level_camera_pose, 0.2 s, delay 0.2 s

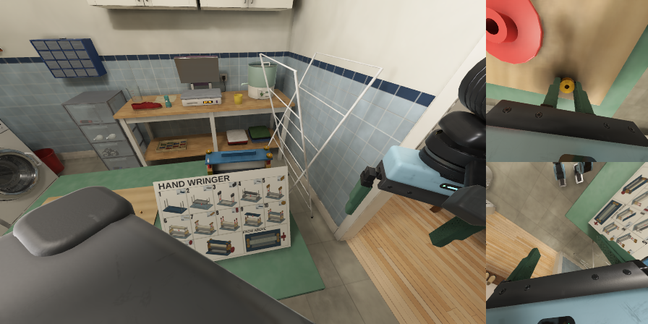R 246 246 143, 0 100 0, -89 0 46, 110. L -807 594 91, 0 100 -1, 18 -1 -98, 26. Base. Head 27 40. Camera 1439, 0 64 77, 100 0 0
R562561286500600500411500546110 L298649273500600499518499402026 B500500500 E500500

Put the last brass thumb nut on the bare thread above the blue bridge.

R562562286 L298642273500600499519499402016
